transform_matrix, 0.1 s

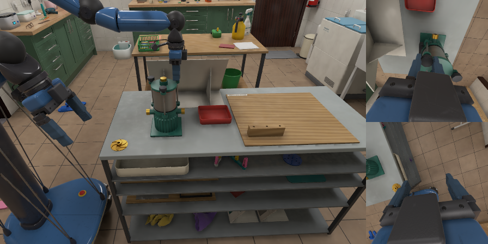R 448 -260 328, 43 -5 -90, -11 -99 0, 94. L 697 194 262, -1 0 -100, -6 -100 0, 30. Base. Camera 729 -718 682, -1 80 -59, 100 0 -1
right matrix: 0.894 -0.114 0.433 0.448 -0.104 -0.993 -0.048 -0.260 0.436 -0.002 -0.900 0.328; gripper: 0.094
left matrix: 0.998 -0.058 -0.007 0.697 -0.058 -0.998 -0.001 0.194 -0.007 0.001 -1.000 0.262; gripper: 0.030
base: 0.000 0.000 0.000

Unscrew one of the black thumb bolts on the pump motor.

right matrix: 0.894 -0.114 0.432 0.448 -0.104 -0.993 -0.047 -0.260 0.435 -0.002 -0.900 0.328
left matrix: 0.912 0.410 -0.006 0.698 0.410 -0.912 -0.004 0.193 -0.007 0.001 -1.000 0.261; gripper: 0.000
